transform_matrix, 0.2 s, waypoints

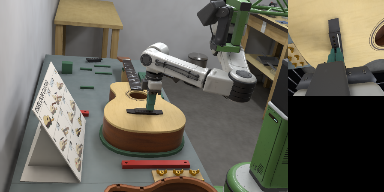R 659 149 1003, -1 0 -100, 0 -100 0, 7. Base. Camera 969 1390 1624, -20 -89 -41, -98 16 12
matrix: 1.000 0.000 -0.006 0.659 0.000 -1.000 0.005 0.149 -0.006 -0.005 -1.000 1.003; gripper: 0.007
base: 0.000 0.000 0.000

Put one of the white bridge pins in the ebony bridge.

matrix: 1.000 -0.014 -0.005 0.660 -0.014 -1.000 0.001 0.148 -0.005 -0.001 -1.000 1.003; gripper: 0.013
